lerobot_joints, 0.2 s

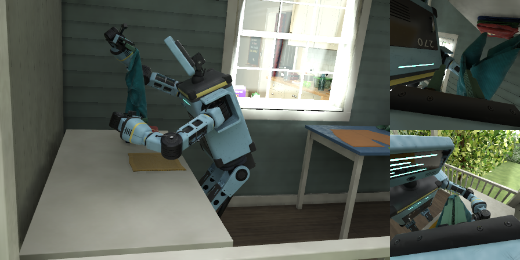R joints 129 12 -37 51 139 -107 -60, 457 -58 1405, -53 78 -32, 72 62 30, 2. L joints 88 35 -58 91 147 -86 -75, 419 64 1058, -63 -76 -13, 77 -64 -1, 42. Torso joints 413. Base. Camera 639 1944 1514, -26 -93 -26, -97 25 8
{"right_j1.pos": 129.3, "right_j2.pos": 12.1, "right_j3.pos": -36.7, "right_j4.pos": 51.2, "right_j5.pos": 139.1, "right_j6.pos": -106.7, "right_j7.pos": -60.1, "right_grip.pos": 2, "left_j1.pos": 87.5, "left_j2.pos": 34.7, "left_j3.pos": -57.7, "left_j4.pos": 90.5, "left_j5.pos": 147.4, "left_j6.pos": -85.7, "left_j7.pos": -74.9, "left_grip.pos": 38, "t1.pos": 413.1, "forward.pos": 0.0, "left.pos": 0.0, "turn_left.pos": 0.0}

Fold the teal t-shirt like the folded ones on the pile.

{"right_j1.pos": 129.2, "right_j2.pos": 12.1, "right_j3.pos": -36.7, "right_j4.pos": 51.2, "right_j5.pos": 139.2, "right_j6.pos": -106.7, "right_j7.pos": -60.2, "right_grip.pos": 0, "left_j1.pos": 86.6, "left_j2.pos": 34.6, "left_j3.pos": -58.1, "left_j4.pos": 93.1, "left_j5.pos": 146.6, "left_j6.pos": -83.4, "left_j7.pos": -74.4, "left_grip.pos": 38, "t1.pos": 413.3, "forward.pos": 0.0, "left.pos": -0.1, "turn_left.pos": 0.0}
